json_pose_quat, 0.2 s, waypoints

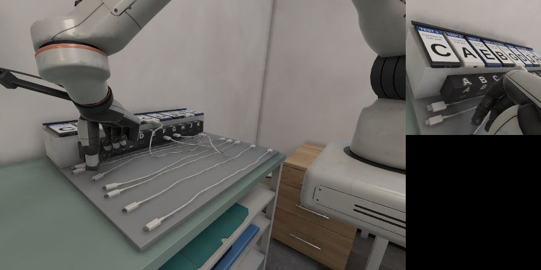R 600 358 41, 15 2 -99, 66 -75 9, 5, tips 24 48 154, 25 87 157, 9 62 105, -14 58 93, -30 56 84. Base. Camera 122 546 254, 62 -74 -27, -76 -65 5
{"arm": {"position": [0.600, 0.358, 0.041], "rotation": [0.019, 0.931, 0.356, 0.074], "gripper": 0.005, "thumb": [0.024, 0.048, 0.154], "index": [0.025, 0.087, 0.157], "middle": [0.009, 0.062, 0.105], "ring": [-0.014, 0.058, 0.093], "little": [-0.030, 0.056, 0.084]}, "base": [0.000, 0.000, 0.000]}

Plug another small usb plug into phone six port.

{"arm": {"position": [0.600, 0.355, 0.041], "rotation": [0.020, 0.901, 0.429, 0.067], "thumb": [0.025, 0.047, 0.154], "index": [0.025, 0.086, 0.157], "middle": [0.008, 0.062, 0.106], "ring": [-0.014, 0.057, 0.094]}}
